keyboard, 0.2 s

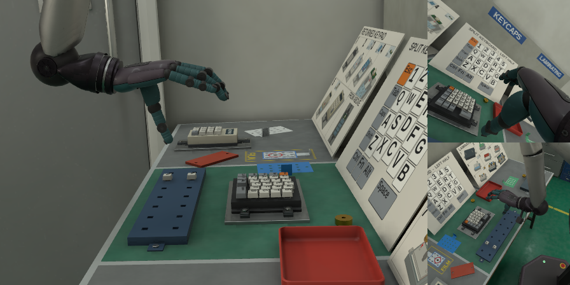R -41 169 876, 60 80 -4, 80 -60 -5, 96, tips 15 -13 123, 21 106 124, 4 106 125, -13 107 121, -28 104 102. Base. Camera 341, -1 24 97, 100 5 0

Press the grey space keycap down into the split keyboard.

esc
